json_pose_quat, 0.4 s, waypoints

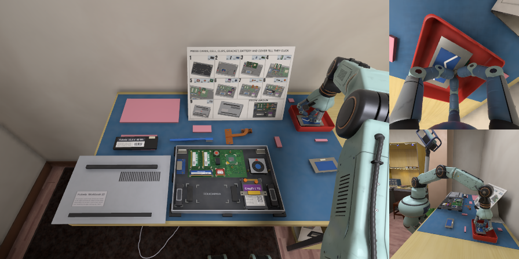R 612 -293 21, 7 -4 -100, 100 0 7, 10, tips 0 -9 131, 14 8 132, -12 7 133. Base. Head 0 52. Camera 50 210 648, 62 0 -79, 0 -100 0
{"arm": {"position": [0.612, -0.293, 0.021], "rotation": [0.038, 0.708, 0.705, 0.013], "gripper": 0.010, "thumb": [0.000, -0.009, 0.131], "index": [0.014, 0.008, 0.132], "middle": [-0.012, 0.007, 0.133]}, "base": [0.000, 0.000, 0.000], "head": [-0.001, 0.908]}

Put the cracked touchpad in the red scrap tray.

{"arm": {"position": [0.612, -0.293, 0.022], "gripper": 0.018, "thumb": [0.000, -0.014, 0.131], "index": [0.018, 0.010, 0.132], "middle": [-0.016, 0.009, 0.133]}}
